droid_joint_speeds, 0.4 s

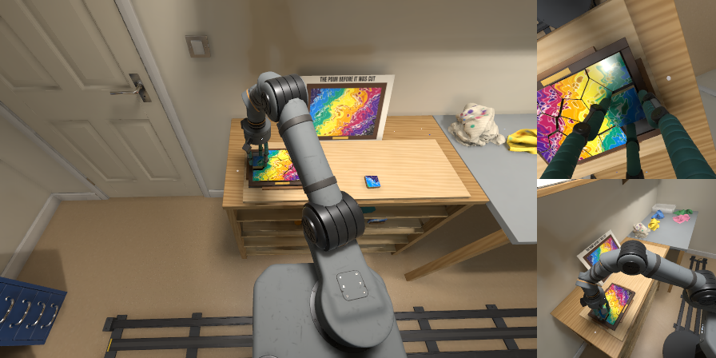R joints -9 -12 55 77 -15 56 -11, 633 190 77, -1 0 -100, -30 95 0, 55. Torso joints 811. Base. Camera 12 167 814, 58 -2 -82, -3 -100 0

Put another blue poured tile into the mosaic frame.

[0.00, 0.00, 0.03, -0.02, 0.01, -0.02, -0.02, 0.62, 0.000, 0.000, 0.000, 0.000]
